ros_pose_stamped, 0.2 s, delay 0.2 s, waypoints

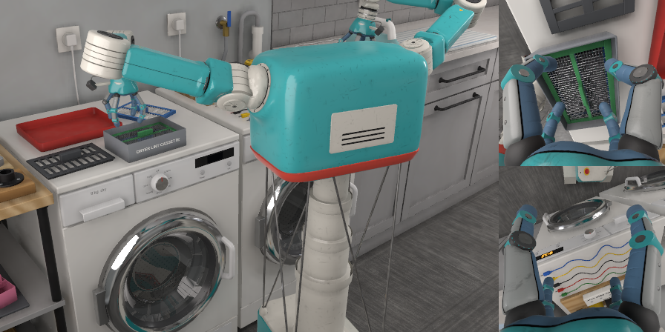R 323 -266 213, 1 20 -98, 73 67 15, 126, tips 0 -72 124, 72 0 123, 0 72 123, -72 0 123. L 341 491 105, 0 1 -100, 65 76 1, 75, tips 0 45 123, 47 0 123, 0 -44 123, -45 0 123. Base. Camera -1179 785 674, 82 -37 -43, -41 -91 1
right_pose: {position: {x: 0.3226, y: -0.2657, z: 0.2125}, orientation: {x: -0.397, y: -0.912, z: -0.096, w: 0.036}}
right_gripper: {position: 0.1261}
right_thumb: {thumb_x: 0.0000, thumb_y: -0.0724, thumb_z: 0.1236}
right_index: {index_x: 0.0724, index_y: 0.0000, index_z: 0.1233}
right_middle: {middle_x: 0.0000, middle_y: 0.0724, middle_z: 0.1233}
right_ring: {ring_x: -0.0724, ring_y: 0.0000, ring_z: 0.1233}
left_pose: {position: {x: 0.3408, y: 0.4913, z: 0.1045}, orientation: {x: -0.349, y: -0.937, z: -0.005, w: 0.002}}
left_gripper: {position: 0.0754}
left_thumb: {thumb_x: 0.0000, thumb_y: 0.0448, thumb_z: 0.1230}
left_index: {index_x: 0.0470, index_y: 0.0000, index_z: 0.1229}
left_middle: {middle_x: 0.0000, middle_y: -0.0440, middle_z: 0.1229}
left_ring: {ring_x: -0.0450, ring_y: 0.0000, ring_z: 0.1232}
base: {forward: 0.0000, left: 0.0000, turn_left: 0.000}

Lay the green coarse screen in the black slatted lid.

right_pose: {position: {x: 0.3227, y: -0.2650, z: 0.2117}, orientation: {x: -0.397, y: -0.912, z: -0.099, w: 0.038}}
right_thumb: {thumb_x: 0.0000, thumb_y: -0.0719, thumb_z: 0.1243}
right_middle: {middle_x: 0.0000, middle_y: 0.0723, middle_z: 0.1233}
right_ring: {ring_x: -0.0723, ring_y: 0.0000, ring_z: 0.1240}
left_pose: {position: {x: 0.3469, y: 0.4394, z: 0.0989}, orientation: {x: -0.239, y: -0.971, z: -0.003, w: 0.002}}
left_gripper: {position: 0.0753}
left_index: {index_x: 0.0451, index_y: 0.0000, index_z: 0.1229}
left_middle: {middle_x: 0.0000, middle_y: -0.0444, middle_z: 0.1227}
left_ring: {ring_x: -0.0454, ring_y: 0.0000, ring_z: 0.1232}
base: {forward: 0.0000, left: 0.0001, turn_left: -0.001}
